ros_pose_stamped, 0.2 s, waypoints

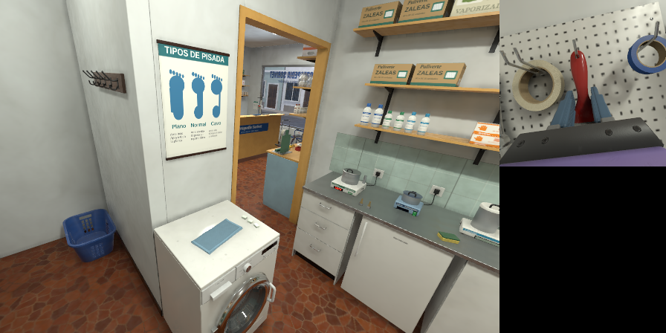R 746 443 724, 91 -2 41, -2 -100 0, 31. Base. Camera -1902 -1360 857, -64 68 -36, 71 70 7
pose: {position: {x: 0.7460, y: 0.4429, z: 0.7236}, orientation: {x: 0.542, y: -0.005, z: 0.840, w: 0.007}}
gripper: {position: 0.0312}
base: {forward: 0.0000, left: 0.0000, turn_left: 0.000}

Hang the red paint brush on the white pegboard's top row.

pose: {position: {x: 0.7558, y: 0.4429, z: 0.7219}, orientation: {x: 0.520, y: -0.004, z: 0.854, w: 0.003}}
gripper: {position: 0.0006}
base: {forward: 0.0000, left: 0.0004, turn_left: 0.000}
